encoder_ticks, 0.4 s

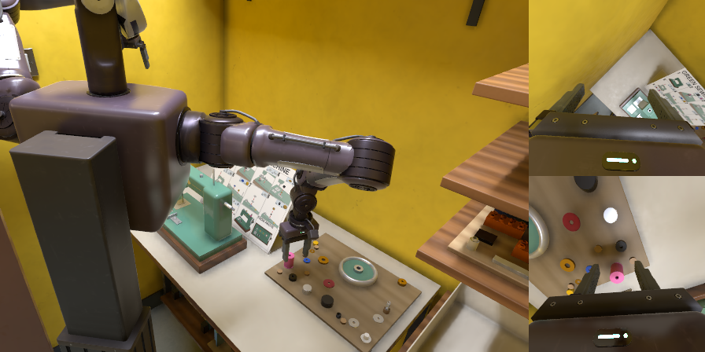R joints 79 104 -116 123 -56 -16 -106, 239 -421 92, 0 0 -100, -49 87 0, 60. L joints 147 27 -129 79 -74 35 137, 601 213 554, 38 -1 -92, -1 -100 1, 110. Torso joints 808. Base. Camera -601 -372 822, 87 7 -48, 11 -99 6
2943,3230,731,3444,1409,1861,840,60,3722,2350,575,2945,1209,2441,3601,110,808,0,0,2048

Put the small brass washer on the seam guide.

2956,3170,751,3343,1390,1916,1021,60,3723,2351,575,2946,1208,2441,3601,110,808,0,0,2048
